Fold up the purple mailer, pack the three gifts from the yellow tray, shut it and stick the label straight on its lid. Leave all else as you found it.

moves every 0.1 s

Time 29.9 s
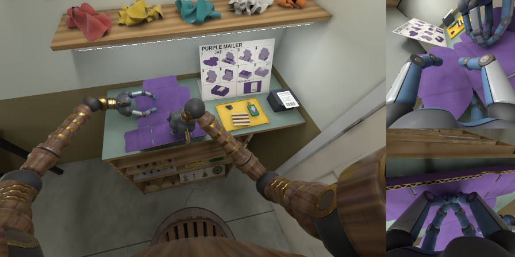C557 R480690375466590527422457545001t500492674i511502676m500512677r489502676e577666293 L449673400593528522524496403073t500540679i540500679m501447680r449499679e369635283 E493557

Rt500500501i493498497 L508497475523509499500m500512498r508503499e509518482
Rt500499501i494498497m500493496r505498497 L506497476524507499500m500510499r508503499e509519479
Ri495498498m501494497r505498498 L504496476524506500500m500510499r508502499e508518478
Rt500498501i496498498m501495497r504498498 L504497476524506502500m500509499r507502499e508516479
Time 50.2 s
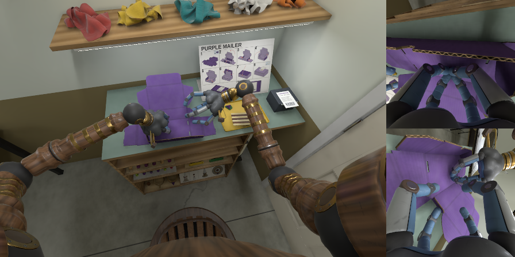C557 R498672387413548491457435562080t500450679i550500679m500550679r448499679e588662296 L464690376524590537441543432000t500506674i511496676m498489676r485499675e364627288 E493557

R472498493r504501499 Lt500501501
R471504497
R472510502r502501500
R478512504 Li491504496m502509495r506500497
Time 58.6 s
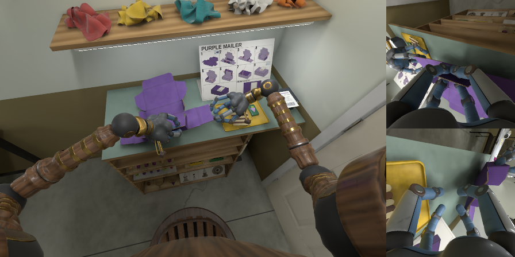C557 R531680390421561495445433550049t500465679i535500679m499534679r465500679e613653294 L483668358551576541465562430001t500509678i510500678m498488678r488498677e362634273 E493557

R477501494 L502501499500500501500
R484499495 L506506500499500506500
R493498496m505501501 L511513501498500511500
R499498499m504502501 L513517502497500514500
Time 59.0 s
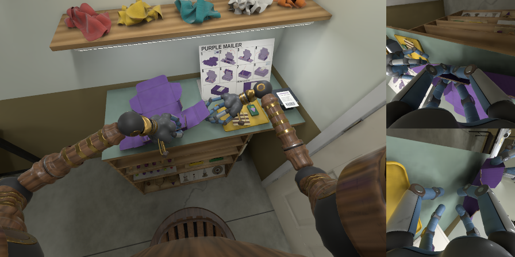C557 R525680388421561495445433550049t500465679i535500679m499534679r465500679e610654293 L485671358544581539460557428001t500509678i510500678m498488678r488498677e365634280 E493557

R502497500 L512517502497501515500
R501496499 L512518501497501516500i462500468m503539468r537503470
L511519501497500515500
R500498499 L508520500498500511500e521496528
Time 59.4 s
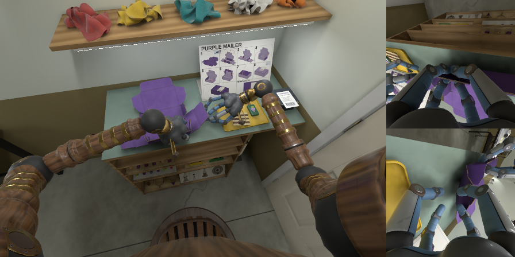C557 R525679388421561494445433550049t500465679i535500679m501534679r465500679e610654293 L489680359525590535449543426001t500509678i510500678m498489678r488499677e376632296 E493557

L504520499499500507500
Rm499500500 L501513499500500504500
hold
L500503499t500472479m504538469r537503471
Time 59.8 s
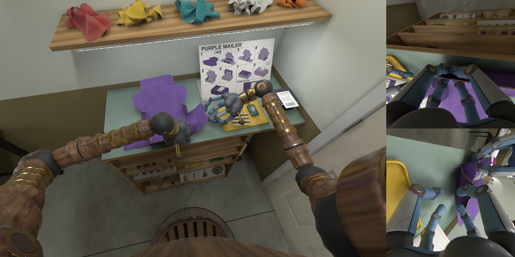C557 R525679388421561494445433550050t500465679i534500679m501535679r465500679e610654294 L490685359520592535446540426001t500509678i509500677m498489678r488499677e379632300 E493557

hold
L500503500498500501500
L499502502493500500500
L498502505489501499500
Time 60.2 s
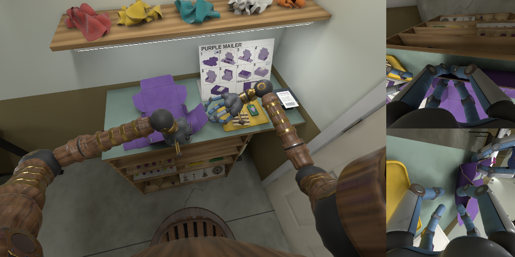C557 R525679389421561494445433550050t500465679i534500679m501535679r465500679e610654294 L490684360521593530447536424001t500509678i509500677m498489678r488499677e379632301 E493557

Ri502500501 L498503507486501498500i462499467m505538469
L498504507485500498500
L499507506486500498500i463500469m502539469r538501470
R498498499 L499509506487501499500
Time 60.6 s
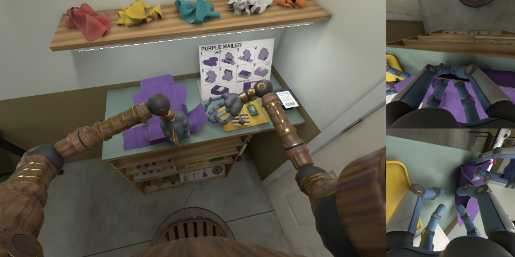C557 R525679389421561494445433550050t500465679i535500679m501535679r465500679e610654294 L489684362525596511448523418001t500509678i509500677m497489678r488499677e381630304 E493557

R487493499501498498500i501501500 L500509504491501500500
R476489500501496496500 L500509501
R470487499501496495500e500489523 L500509500499500501500
R469487497502497495500m499500500e499490521
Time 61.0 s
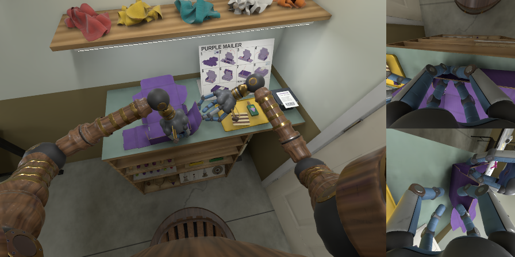C557 R515674388425565491439436546050t500465679i536501679m500534679r465500679e610651300 L489684363526596506448519417001t500509678i509500677m497489678r488499677e382630306 E493557

R469488495502499494500i499499500
R471490493502501494500
R482494494502501496500m500501500
R494498497i500501500
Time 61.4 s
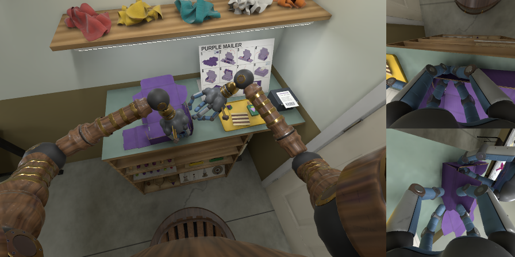C557 R506671386430571493434439545050t500465679i534499679m500534679r465500679e608649306 L489684363526596506448519417001t500509678i509500677m497489678r488499677e382630306 E493557

hold
R502499500t500502500i497501500m500497500r503500500
R511495503t500508500i492501500m500491500r508500500
R520491506500500499500t500512500i488500500m501488500r512500500 L501508499t500478486i471500478m502531478r530501479
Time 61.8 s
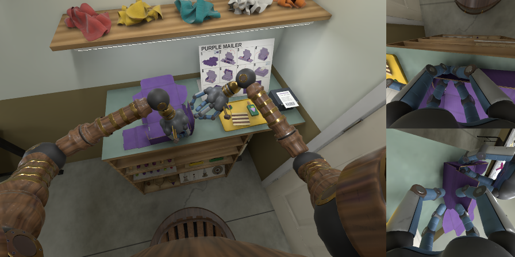C557 R509670387430571493435439545039t500470679i529500679m499529679r470500679e609649305 L489684363526596506448519417001t500509678i509500677m497489678r488498677e382630306 E493557

R523486506500500497500t500512500i488500500m501488500r512500500 L502504497504501502500t500492496i489500494m501511494r511500494
R521482505501501495500t500512500i488500500m501488500r512500500 L502500494510501503500t500501500i501500500m500499500r499500500e496498498
R517477504503502492500t500507497i489500495m500489495r511500495 L502500493512500504500
R513476502503502490500t500517490i475500485m500475485r525500485e515478516 L501500493512500504500t500501499i501500499m501499499r499500499
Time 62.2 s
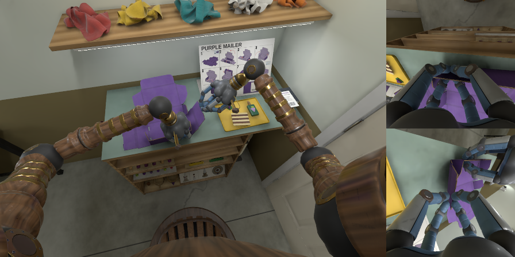C557 R518662389436577497430444545011t500484677i514500676m500514676r485500677e614644307 L490684360522596519447528420006t500512679i512499678m497486679r485498678e380629304 E493557

R506484500t500524484i465500475m500465475r535500475 L501499492513500503500t500502499i501500499m501499499r499500499
R501494499501500498500t500521487r530500479 L501499492513500502500t500506499i505500499m501495499r496500499
Rt500493505i508501506m500508506r492501506 L501500492512500503500t500514500i511500500m502488500r490501500
R500500499t500492503i508500504m499508504r491500504 L501498492512500503500t500519500i516500501m503481500r484501501
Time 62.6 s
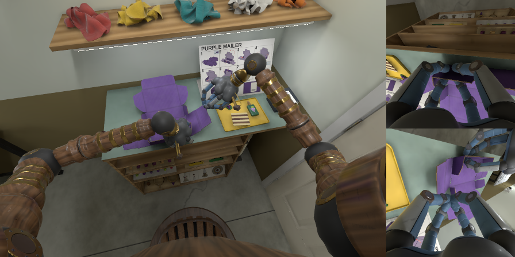C557 R519660390439580498428446544006t500486677i511499676m500512676r488499676e617640310 L490684358518591537445541427023t500522678i519499677m498479677r479499677e379631301 E493557

Rt500496502i504500502m499504502r496500502 L502486488509500502500i516500501m502485501r485501501
Rt500498501i503500501m499503501r497500501 L503473484505500501500t500507501i511500501r491501501
Rt500508497i489500495m500489495r511500495 L503467483503500501500t500502501m500497501e502493510
Rt500515491i478500486m500478486r522500486 L500466484502500500500t500503501i505501501m500497501r496500501
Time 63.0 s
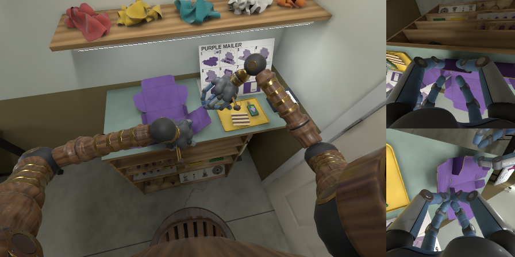C557 R519660390439579498428446544005t500486677i511499676m499511676r488499676e617640310 L491672352517588544445546430046t500533679i532500678m500467678r468500678e379631302 E493557

Rt500519488i473501481m501473481r527501482 L484465489495499496500t500505500i506501500m500495500r495500500
R496498497500500499500t500512492i482500487m500481487r518500487 L465463495488497492500m500496500r495500500
R479494488502500496500t500505497i491500494m501490494r509500494 L454465499486496489500i503500500
R461491479504501494500t500499501i500499500m501499500r500499500 L450471502488497487500e458488458
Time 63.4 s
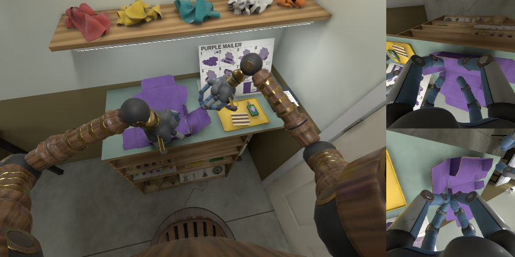C557 R513658386442582499426448544003t500487676i510499675m500510675r490499675e615640311 L477657350527591532454541422055t500537679i537500679m500463679r463500679e368627294 E493557

R456491477504502493500t500496502i504499502m501504502r496500502 L450481504492497485500e458487450
R459492480504502493500r496500502 L451490506495496485500e465496442
R459498485506502493500 L450495508497496485500
R456506490509502492500t500505497i493500496m500493496r507500496 L448495509497496484500
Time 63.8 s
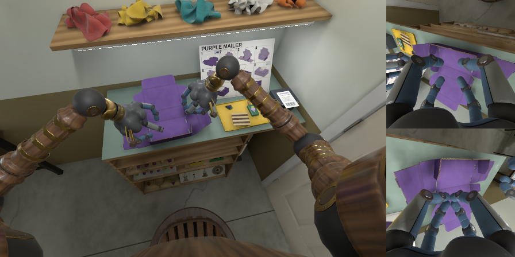C557 R495657380452587508422453542010t500484677i513498676m500513677r486498676e609638319 L456652353545585527468544416055t500537679i538500679m500463679r462500679e354625269 E493557

R454514494510503491500t500512493i484501490m500483490r516500490e471495524 L446497512497495483500
R454521498511503491500t500514492i480501487m500480487r520501487e468496522 L445500517496494481500
R462530500510503493500t500508496i489500493m500489493r511501493e471503512 L446503521495493480500
R477541500507502496500t500501499i498500499m500498498r502500499e482512497 L448506524494492480500
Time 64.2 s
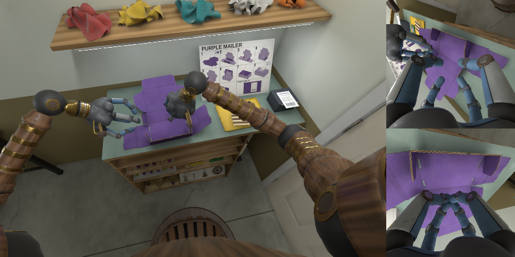C557 R478668380464591522418458539003t500487676i510499675m500510675r490499674e596637328 L433652362566570527489545411055t500537679i538500679m500463679r462500679e353630249 E493557

R491547499t500496501i504500502m499504502r496500502e493517486 L451508525494492479500
R500547499i504500502r496500502e499518481 L453509526494491479500
R503542499t500498501e500515482 L460513530490489479500
R502533499t500506497i492500495m500492495r508500495 L473522535483487479500
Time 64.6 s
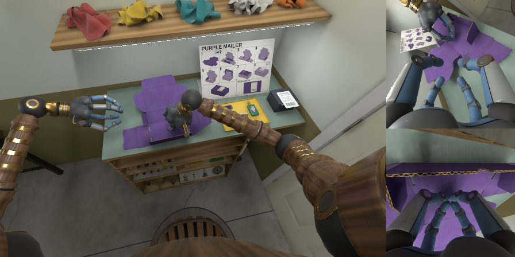C557 R476688380464590524418457539010t500484677i513499676m499513677r487499676e594644322 L414657375582550530516530406055t500537679i538500679m500463679r462500679e357636249 E493557

R502523499t500514492i480500487m500480487r520500487 L487530540477485479500
Rt500517490i473500481m500473481r527500482 L496534541474483479500
R501507500t500514491i473499480m500472479r527499480 L501535541473483480500e515505536
R500507500 L502536541473483481500e515502537
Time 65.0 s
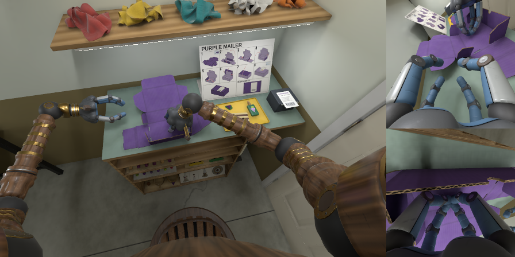C557 R476690380464590524418457539000t500492672i509501674m499511675r490501674e594646319 L411671393588534533540483410055t500537679i538500679m500463679r462500679e363638265 E493557

Rt500513492i474498481m500473480r526499481 L501528534479486485500e513502531
Ri474499482m501473481r526499482 L502515517489492493500
Rt500512493
Rr525499482
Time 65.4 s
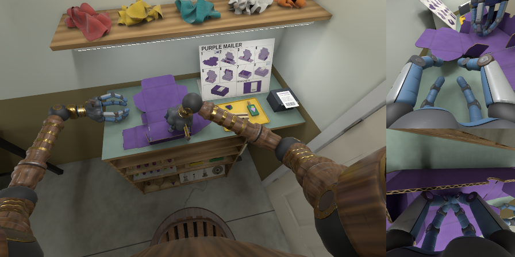C557 R476690380464590524418457539000t500492672i509501674m500511675r490501675e594646319 L411677400588530537546466418055t500537679i538500679m500463679r462500679e367639273 E493557

Ri475499483m500474482r525499483
Rt500511494i477499484m501475483r523499484 L502499500
Rt500510494i478499485m501476484r522499485
Rt500509495i479498486m501478485r521499486 L503499501
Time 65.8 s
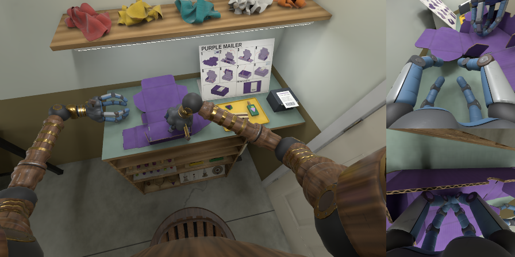C557 R476690380464590524418457539000t500492673i509502674m499511676r490501675e594646320 L411677400588530537546466418055t500537679i538500679m500463679r462500679e367639272 E493557

Rt500508495i480498487m501479486r520499487
Rt500507496i481498488r519499488 L503499500
Ri482498488m501480487r518499488
Ri482498489
Rt500506497i483498489m501481488r517499489 Lt500499500i499500500r501500500
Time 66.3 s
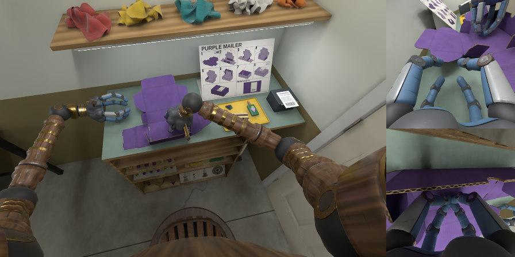C557 R476690380464590524418457539000t500492673i510502675m499511676r490501675e594646320 L412677400588530537546466418055t500537679i538500679m500463679r462500679e367639273 E493557

R500507500500501499500 L505499503499501500500t500498499i497500499m500503499r503500499
R500507499500502499500 L511499507498502499500t500499500i500500501m500500501r500500501
R500507499500502500500i483498490m501482489 L512499507t500497499i496500499m500504499r504500499
Rt500505497i484498490r516499490 L510499504t500493497i489500496m500510496r511500496
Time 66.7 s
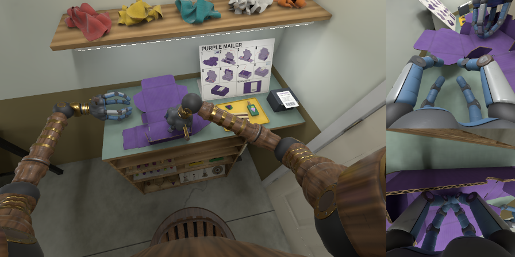C557 R476690380465590525419457540000t500492673i510502675m499511676r490501675e594646319 L415677402589530535544464418052t500536678i536500679m500464679r464500679e368638276 E493557

L518499506t500500501i500499500m501500500r501500500
Rm501483489 L532499511i502500501m500498501e508502512
L542499515t500499502i500500502m500500502r500500502e511502515
Rm501482489 L543499516t500496500r503500501e512502516
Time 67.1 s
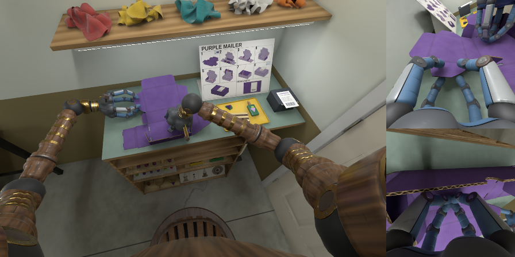C557 R476690380464590525419457540000t500492673i510502675m499512676r490501675e594646319 L427677407589530534544464418049t500534679i534500678m500466678r466500679e371639280 E493557

L538499514t500494500e512502515
L531499511t500495500i496500500m500504500r505500500e510502513
L519499507499500500500t500495500i496500500m500504500r505500500
L507499502497502499500t500495500i496500500m500504500r505500500
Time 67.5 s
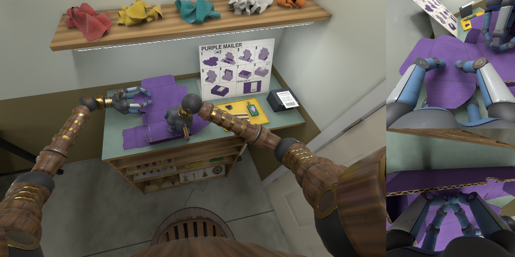C557 R476690380464590525419457540000t500492673i510502675m499512676r490501675e594647319 L440677412589530534544464418037t500527679i529500679m500471679r472500679e375639285 E493557

L500499500496502498500t500495500i495500500m500504500r505500500
L500499500495502498500t500495500i495500500m500504500r505500500
L500499500495503499500t500495500i495500500m500504500r505500500
L501498500496503499500t500495500i495500500m500504500r506500500
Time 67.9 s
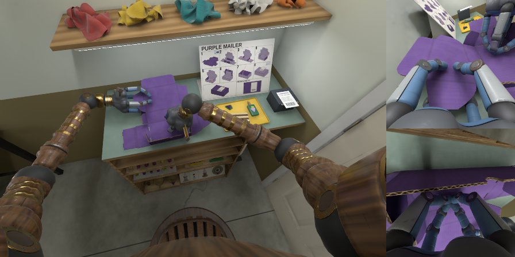C557 R476690380464590525419457540000t500492673i510502675m499512676r490501675e594647319 L440676412591530528539457419026t500521679i523500679m500476679r477500679e375637289 E493557

L501499500496503499500t500495500i495500500m500504500r506500500
L501499499495503499500t500495500i495500500m500505500r507500499
L501498500495503499500t500495500i494500500m500505500r508501499
L500498500495502499500t500494499i494499499m500505500r508502498
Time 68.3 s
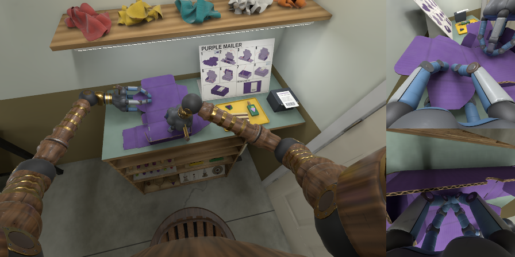C557 R476690380464590525419457540000t500492673i510502675m499512676r490501675e594647319 L440676412593530522535450421014t500515679i520501680m500481679r481498681e376634294 E493557

L501499500495503499500t500494500i492499499m500505500r504502498
L501499500495503499500t500495500i492498499m500505500
L501498500495503499500t500499500i492498498m500505500
L501498499495503499500t500501499i491498498m500506500
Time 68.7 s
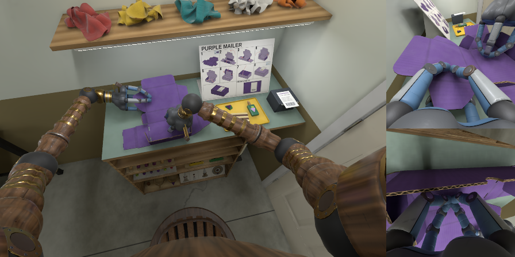C557 R476690380464590525419457540000t500492673i510502675m499512676r490501675e594647319 L440676412594530516531444423004t500510680i516502681m500486679r480496681e377631299 E493557

L501499499495503499500i490498498m500506500
L500499499495502499500t500492496i485497492m500511494r515504493
L502495491497502495500t500480488i470497479m500525481r530504481
L505489480501501489500t500471480i458496464m500537468r543504468e501513487
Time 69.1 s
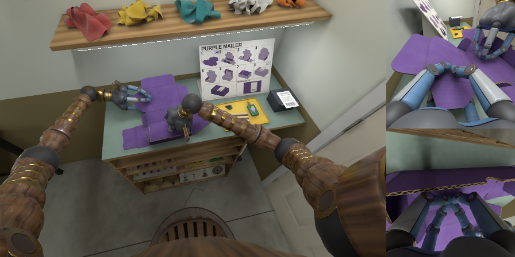C557 R476690379464590525419457540000t500492673i510502675m499512676r490501675e594647318 L441675411596526511525439425000t500508678i513504681m501490679r485494679e379630301 E493557

L507487473509501489500t500472479i456496462m499539466r539506469e499521475
L507486471518502493500t500473480i457496464r534509473e500524471
Rt500506497 L508488473523503497500i458495465m495537469r530510476e501521472
Rm501482488r517499489 L508492476524503500500i457494464m494537469r529511478e502518475
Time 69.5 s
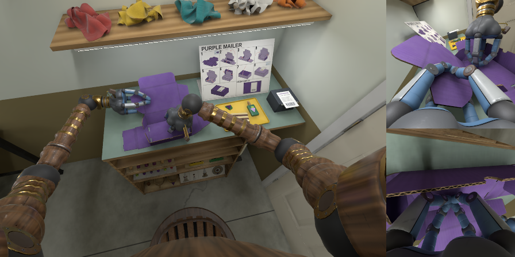C557 R476690380464590525419457540000t500492673i510502675m499511676r490501675e594647319 L443667401598512513518457412000t500507677i513505680m505490678r491492675e377639289 E493557

L507495477524502501500t501473480m493537469e504518477
L507497478525502502500t501473480r533508473e505517477
L507499479525502504500
Rr516499490 L506500480524502504500
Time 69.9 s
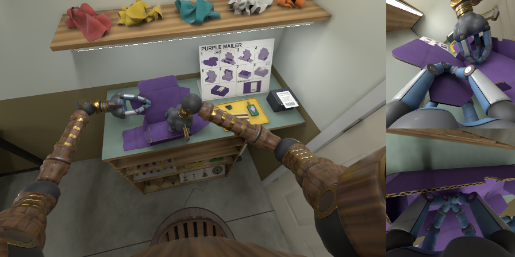C557 R476690380464590525419457540000t500492673i510502675m499511676r490501675e594647319 L445664393598512516517494402000t500507677i513504680m505489678r492492675e378647277 E493557

Rm501482489 L505502483522502504500t501473480m491538469
L504502486519501504500t501473480
L503503490512501502500t502473480i458494465m490538469
Lt502473480
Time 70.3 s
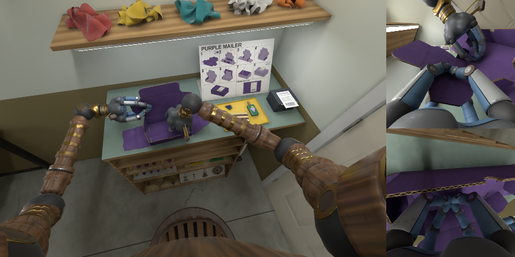C557 R476690380464590525419457540000t500492673i510502675m499512676r490501675e594647319 L447663388597512519516522404000t500507677i512503680m505489678r492492675e382652270 E493557

Lt502473480m489538469
Rm501483489 Lt502473480
Lt502473479
L500504499498501499500t502473479m488538469
